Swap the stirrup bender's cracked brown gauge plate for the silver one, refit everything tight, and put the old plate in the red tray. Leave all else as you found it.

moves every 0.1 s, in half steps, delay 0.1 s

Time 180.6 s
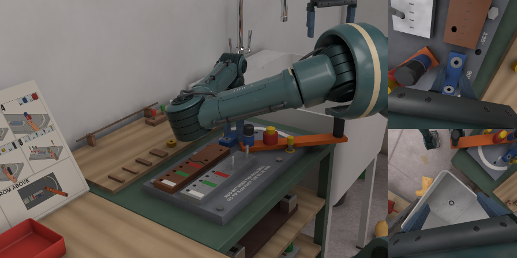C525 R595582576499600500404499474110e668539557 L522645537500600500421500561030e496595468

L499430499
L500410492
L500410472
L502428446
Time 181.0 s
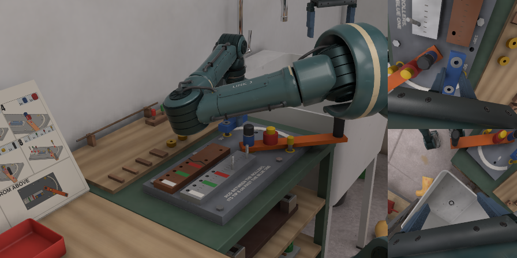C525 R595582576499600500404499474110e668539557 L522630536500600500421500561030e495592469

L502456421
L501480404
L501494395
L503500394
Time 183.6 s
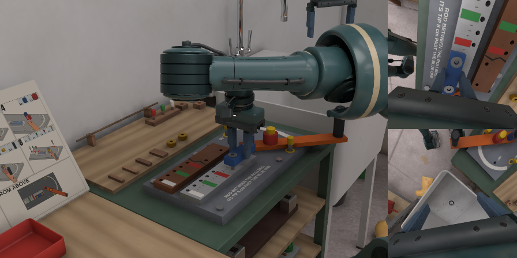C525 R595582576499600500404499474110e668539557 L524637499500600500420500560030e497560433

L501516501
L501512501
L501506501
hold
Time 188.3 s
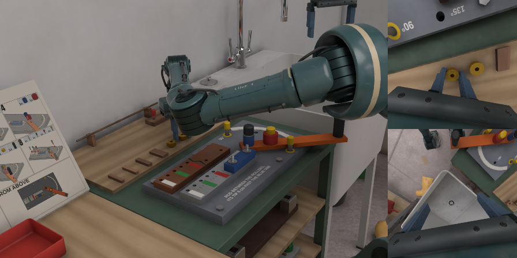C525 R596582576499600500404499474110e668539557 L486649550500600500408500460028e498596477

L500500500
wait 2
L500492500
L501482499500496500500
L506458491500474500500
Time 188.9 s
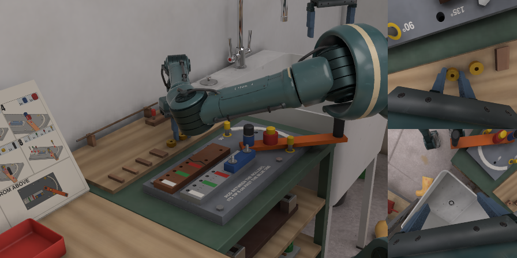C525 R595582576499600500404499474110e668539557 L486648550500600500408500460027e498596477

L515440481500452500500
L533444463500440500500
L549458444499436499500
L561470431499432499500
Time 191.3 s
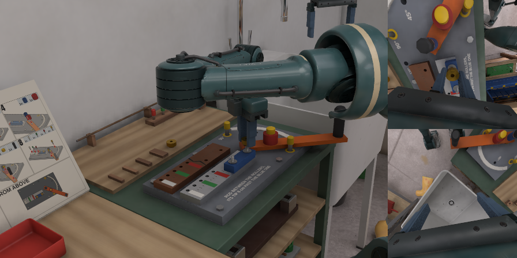C525 R595582576499600500404499474110e668539557 L528632505500600500546500411027e494567440

hold
hold
L501508499
L500514500500508500500
L500510500500548500500
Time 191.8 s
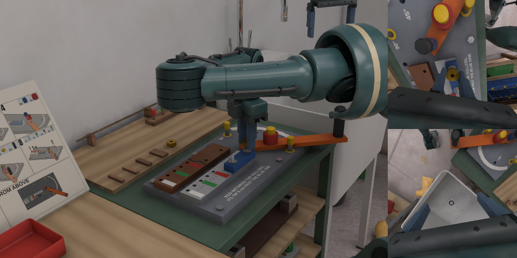C525 R596582576499600500404499474110e668539557 L529633505500600500546500411027e494567440

L501502499500592500500
L500502497500616500500
L500502497501620501500
L500502497501618501500
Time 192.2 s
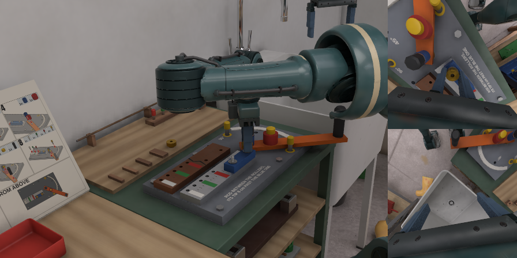C525 R596582577499600500404499474110e668539557 L528635506500600500492500400027e494568440

L500502497501620501500
L500502497501622501500
L500502497501620501500
L500502497501620501500
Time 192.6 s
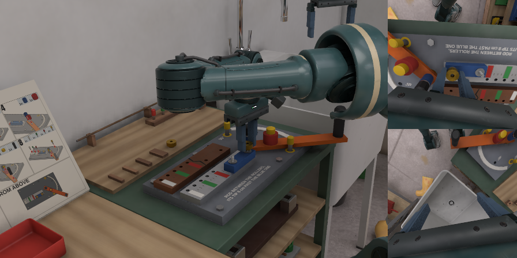C525 R596582577499600500404499474110e668539557 L529635506500600500419500442027e494568440

L500502497501620501500
L499502496500620503500
L499502496500620503500
L499502496500620503500
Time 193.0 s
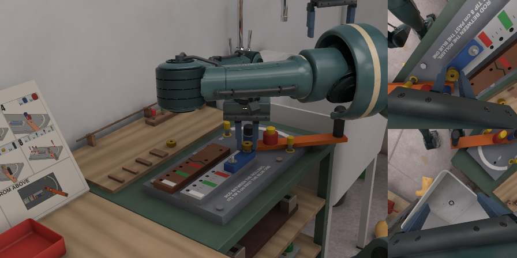C525 R596582576499600500404499474110e668539557 L529635506500600500403500525027e494568440

L499502496500620503500
L497502497501620501500
L497502497503620503500
L497502497503620503500
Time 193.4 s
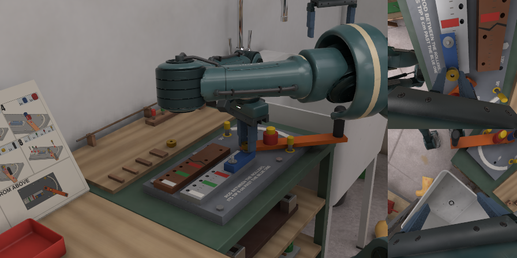C525 R596582577499600500404499474110e668539557 L529635506501600500456501590027e494568440

L497502497503620503500
L497500497503620503500
L499500499503620503500
L499500499503620503500
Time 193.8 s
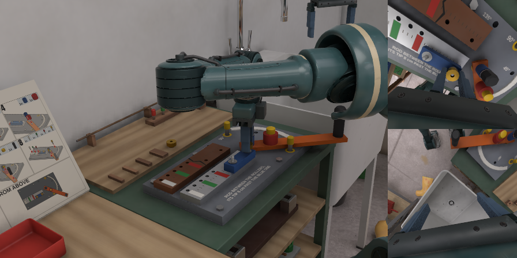C525 R596582577499600500404499474110e668539557 L529635505501600500541500591027e494567440

L499500499501620501500
L499500499501622501500
L499500499501612501500
L499500499501572501500
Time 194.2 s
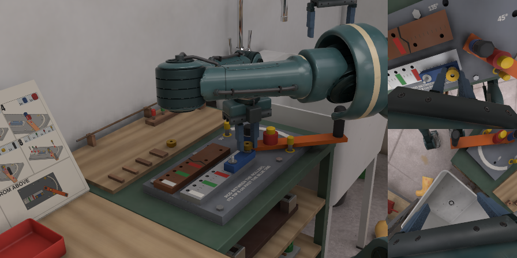C525 R596582576499600500404499474110e668539557 L529635505500600500596500527027e494568440

L499502499501528501510
L499502499501506501507
L499500499500500500500
hold
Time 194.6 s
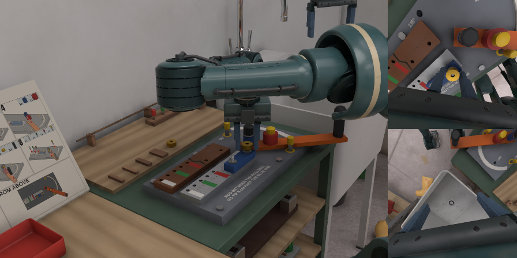C525 R596582576499600500404499474110e668539557 L529635505500600500600500495034e494567440

L501500501500490500500
L501500501500450500500
L500500500500408500500
L500500500500386500500
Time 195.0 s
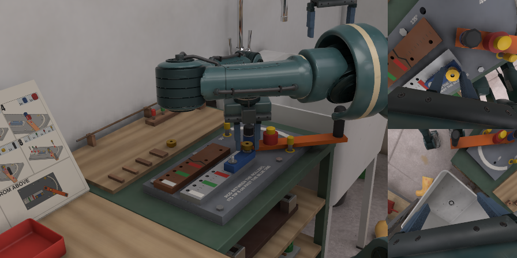C525 R596582576499600500404499474110e668539557 L529635505500600500599500510034e494567440

L500500500499380499500
L500500500499380499500
L500500500500382500500
L500498500500382500500
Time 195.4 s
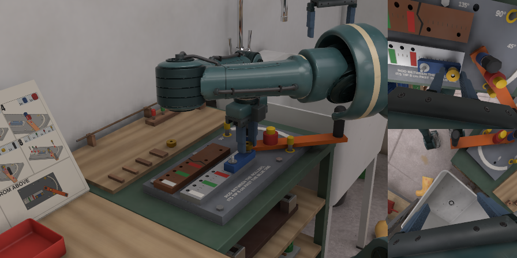C525 R596582576499600500404499474110e668539557 L529635505500600500567500575034e494567440

L500498500499382499500
L499500501499380499500
L499500501500380500500
L500500500500382500500
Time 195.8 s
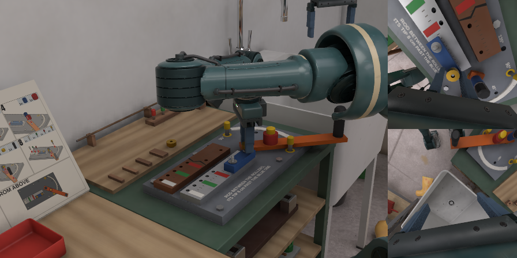C525 R596582576499600500404499474110e668539557 L529635505500600500475500597034e494567440

L501500499500380497500
L500500500500380497500
L500500500499380499500
L500500500499380499500e499512501
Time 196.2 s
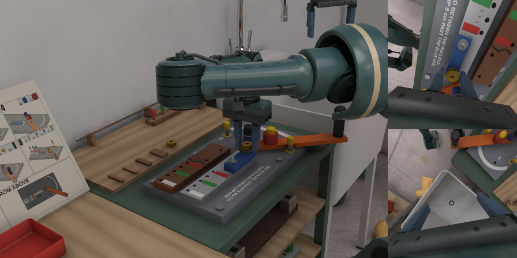C525 R596582576499600500404499474110e668539557 L529635505500600500410500544034e494566440

L500500500499380499500
L500498500500382500500
L500500500499380499500
L501500501499380499500
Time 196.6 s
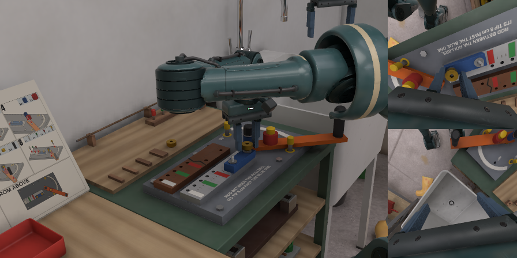C525 R596582576499600500404499474110e668539557 L529635505500600500409500459034e494568440

L501500501499382499500
L500500500500382500500
L500500500500380500500
L500500500499380499500
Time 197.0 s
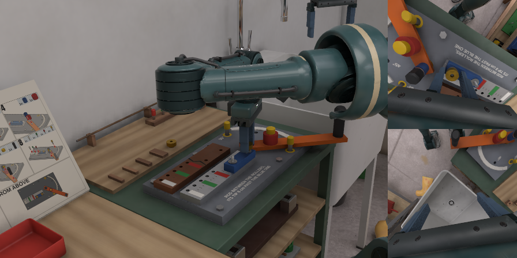C525 R596582576499600500404499474110e668539557 L529635505500600500473500404034e494568440

L500500500500388497500
L500500500500430500500
L501500499500474500466
L500500500500496500500
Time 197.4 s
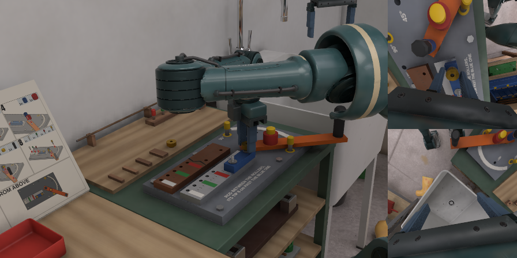C525 R596582576499600500404499474110e668539557 L529635505500600500544500410034e494568440

L500500500
hold
hold
hold
L501500499500548500500
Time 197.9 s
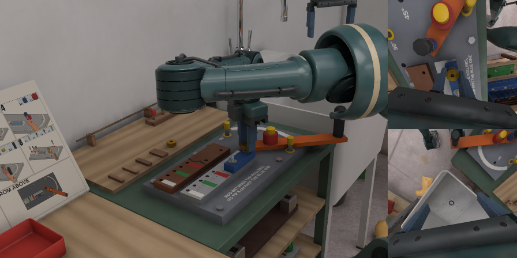C525 R595582576499600500404499474110e668539557 L529635506500600500546500411027e494568440

L501500499500598500500
L501500499501618501500
L501500499501620501500
L501500499501620501500
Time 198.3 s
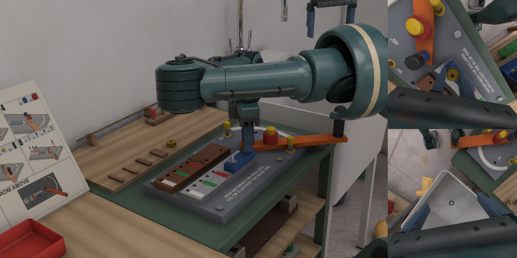C525 R595582576499600500404499474110e668539557 L529635506500600500492500400027e494568440

L501500499501622501500
L501500499501620501500
L501500499501620501500
L500500497501622501500
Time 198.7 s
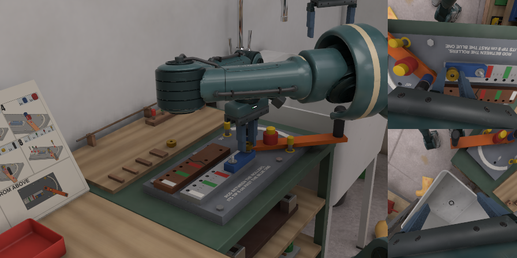C525 R595582576499600500404499474110e668539557 L529635506500600500419500441027e494568441

L500500497501620501500
L500500497501618501500
L500500497501620501500
L499500499501622501500
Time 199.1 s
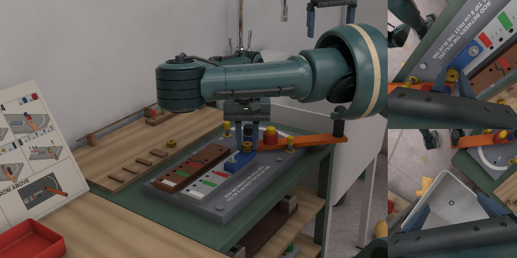C525 R596582577499600500404499474110e668539557 L529635506500600500401500513027e494568440

L499500499500622503500
L499500499500620503500
L499500499501620501500
L499500499503620503500
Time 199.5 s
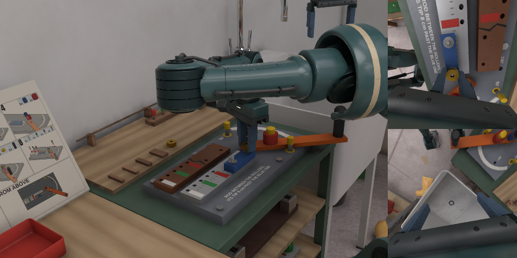C525 R596582576499600500404499474110e668539557 L529635506501600500456501590027e494568441

L499500499503620503500
L499500499503620503500
L500500500503620500500
L500500500503622500500
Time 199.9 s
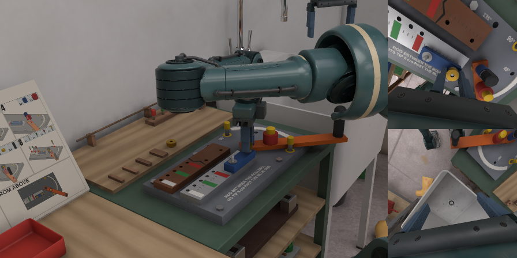C525 R596582576499600500404499474110e668539557 L529635506500600499540501591027e494568441

L500500500503622500500
L500500500503620500500
L500500500503612500500
L500500500503572500500
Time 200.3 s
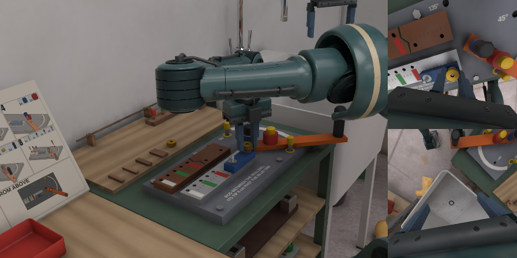C525 R596582576499600500404499474110e668539557 L529635506500600499596500528027e494568441

L500500500500528500510
L500500500500506500507
L500500500
hold
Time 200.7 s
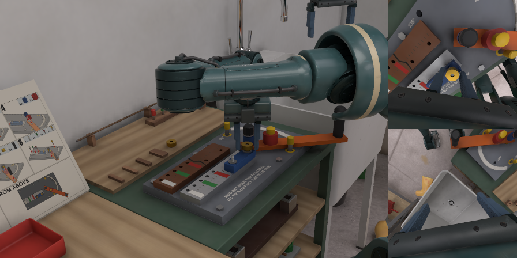C525 R596582576499600500404499474110e668539557 L529635505500600499600500495034e494568441

L500500500500490500500
L500500500500450500500
L500500500500408500500
L500500500500386500500
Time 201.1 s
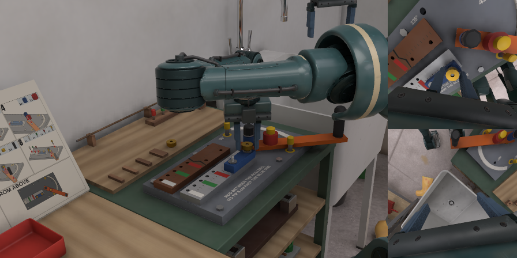C525 R596582576499600500404499474110e668539557 L529635505500600500600500510034e494568441

L500500500499380499500
L500500500500380497500
L500500500500382500500
L500500500499380499500
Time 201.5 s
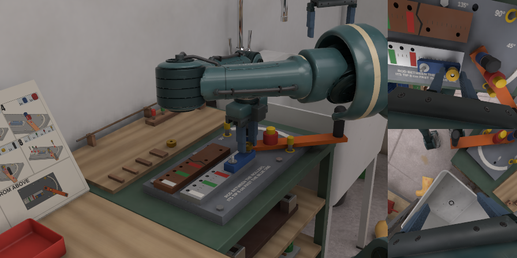C525 R596582576499600500404499474110e668539557 L529635505500600500559500581034e494567440

L500500500499380499500
L499500499499380499500
L500500500500382500500
L500500500500380500500
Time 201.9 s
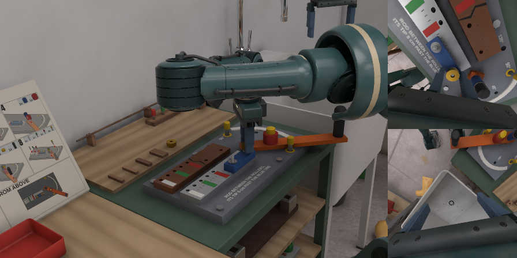C525 R596582576499600500404499474110e668539557 L529635505500600500476500597034e494567440

L500500500499380499500
L500500500499380499500
L500500500499382499500
L500500500499380499500
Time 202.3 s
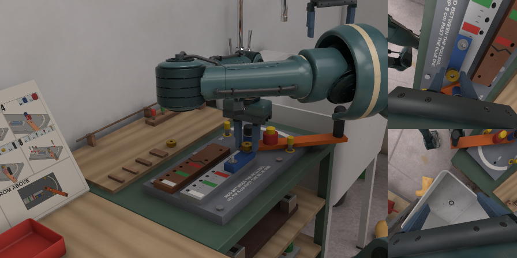C525 R596582576499600500404499474110e668539557 L529635505500600500410500543034e494567440

L500500500499380499500
L500500500500382500500e499506499
L500500500500382500500
L501500501501382499500
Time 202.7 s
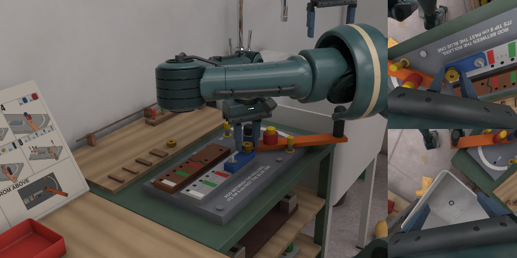C525 R596582576499600500404499474110e668539557 L529635505500600500409499459034e494568441

L500500500500380497500
L500500500499380499500
L500500500499380499500
L500500500500380500500
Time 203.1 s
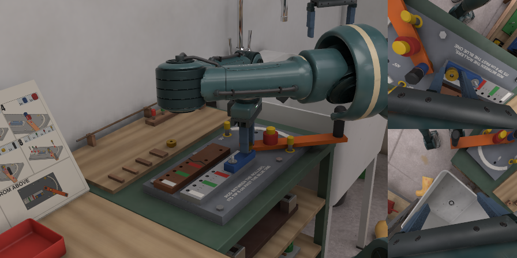C525 R596582576499600500404499474110e668539557 L529635505500600500472500404034e494568440

L500500500500388500500
L500500500500430500500
L500500500500472500466
hold
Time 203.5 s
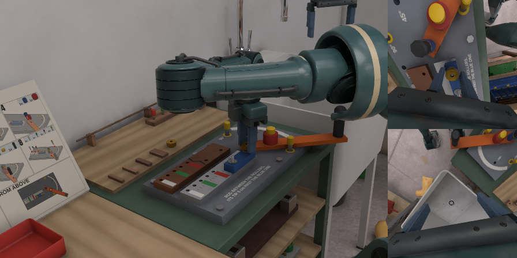C525 R596582576499600500404499474110e668539557 L529635505500600500544500410034e494568440

hold
hold
hold
hold
L501500499500550500500
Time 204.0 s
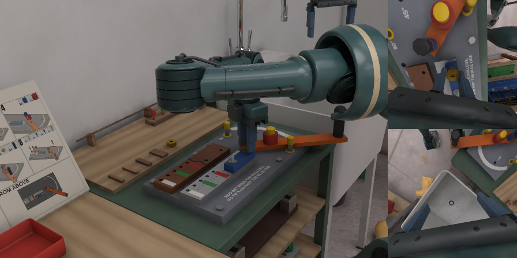C525 R595582576499600500404499474110e668539557 L529635505499600500547500411027e494568440

L501500499500598500500
L501500499500618500500
L501500499500620500500
L501500499501620501500
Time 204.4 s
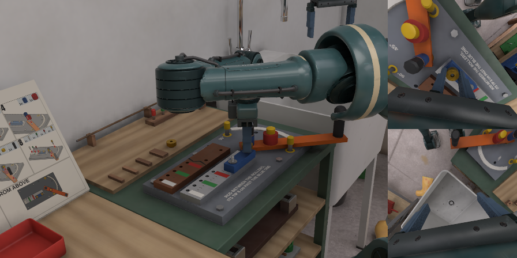C525 R595582576499600500404499474110e668539557 L529635506500600500482500402027e494568440

L501500499501620501500
L501500499501622501500
L501500499501622501500
L500500497501620501500
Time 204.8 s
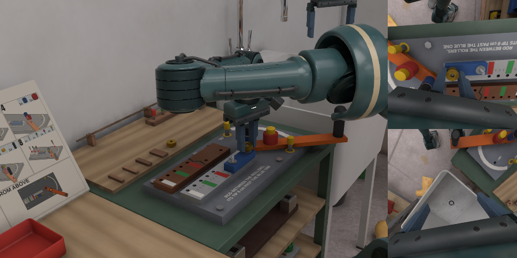C525 R596582576499600500404499474110e668539557 L529635506500600500413500451027e494568441

L500500497501620501500
L500500497501622501500
L500500497501620501500
L500500497500620503500
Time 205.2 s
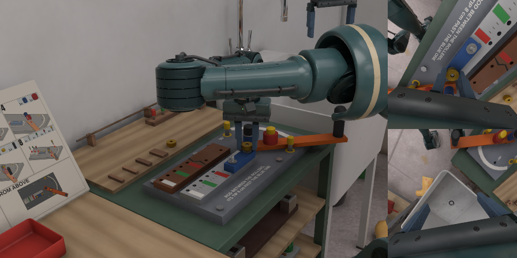C525 R596582576499600500404499474110e668539557 L529635506500600500406500535027e494567440

L500500497500620503500
L499500499500622503500
L499500499503622503500
L499500499503622503500
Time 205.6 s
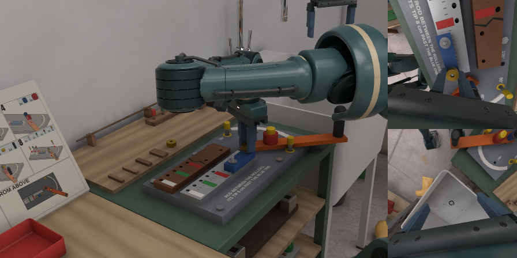C525 R596582576499600500404499474110e668539557 L529635506501600499467501594027e494568441

L499500499503620503500
L499500499503620503500
L499500499503620503500
L499500499501620501500
